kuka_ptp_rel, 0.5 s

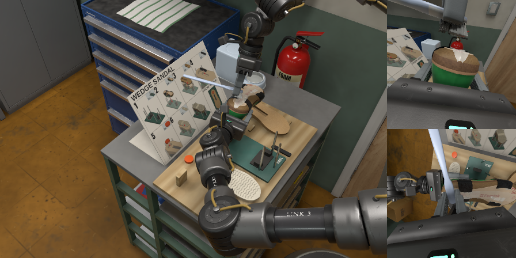R joints 108 17 -108 88 -57 20 -35, 588 -60 343, 6 33 -94, 38 -88 -29, 17. L joints 62 23 -89 81 -5 22 -127, 581 -73 250, 12 -98 -14, -99 -10 -13, 74. Torso joints 876. Base. Camera 251 726 1096, 36 -56 -74, -85 -53 0

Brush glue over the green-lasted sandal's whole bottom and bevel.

R: PTP_REL {A1 0.05, A2 5.49, A3 -3.60, A4 -0.45, A5 -1.25, A6 1.67, A7 -7.83}
R: GRIP(0.1)
L: PTP_REL {A1 -5.24, A2 -2.54, A3 2.09, A4 -5.63, A5 5.92, A6 6.88, A7 -2.43}
L: GRIP(65.0)
